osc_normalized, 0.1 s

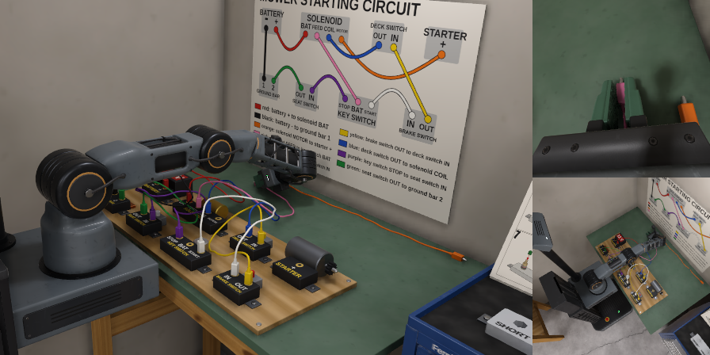R 687 173 873, -5 87 -49, 100 6 0, 12. Base. Camera -314 -972 1448, 62 70 -35, 76 -65 4

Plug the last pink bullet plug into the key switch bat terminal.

[0.003, 0.000, 0.092, 0.000, 0.000, 0.000, 1.00, 0.000, 0.000, 0.000]
